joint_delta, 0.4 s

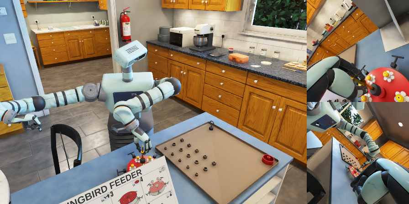R joints 57 83 -15 66 -87 135 56, 480 -411 201, 0 43 -90, -1 90 43, 0, tips 18 37 67, 15 40 105, 5 37 63. L joints 126 32 -98 76 131 -124 168, 598 63 132, 1 0 -100, -49 -87 -1, 11, tips 12 -26 105, 20 -50 105, 5 -50 105. Torso joints 157. Base. Camera 1341 47 752, -89 8 -45, 9 100 -1

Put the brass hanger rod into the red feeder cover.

R501501501501501500501500t501500500i500500500m500500500 L511496479512494519506489t501490497i499506498m500503498 T499 B500500500
